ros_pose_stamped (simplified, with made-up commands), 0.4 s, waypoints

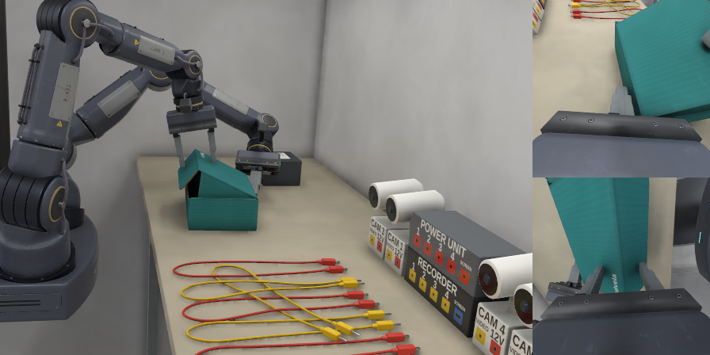R 408 49 123, 19 -1 -98, -98 8 -19, 64. L 550 54 40, -24 -79 -57, -96 29 0, 0. Base. Camera 234 -1405 466, 22 94 -25, 97 -21 7
right_pose: {position: {x: 0.4079, y: 0.0493, z: 0.1235}, orientation: {x: -0.676, y: 0.731, z: -0.068, w: 0.065}}
right_gripper: {position: 0.0644}
left_pose: {position: {x: 0.5496, y: 0.0538, z: 0.0404}, orientation: {x: 0.527, y: -0.710, z: 0.279, w: 0.374}}
left_gripper: {position: 0.0000}
base: {forward: 0.0000, left: 0.0000, turn_left: 0.000}

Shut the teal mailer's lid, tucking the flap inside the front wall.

right_pose: {position: {x: 0.4085, y: 0.0493, z: 0.1215}, orientation: {x: -0.678, y: 0.729, z: -0.067, w: 0.063}}
left_pose: {position: {x: 0.5482, y: 0.0541, z: 0.0419}, orientation: {x: 0.524, y: -0.712, z: 0.277, w: 0.376}}
left_gripper: {position: 0.0004}
base: {forward: 0.0000, left: -0.0001, turn_left: 0.000}
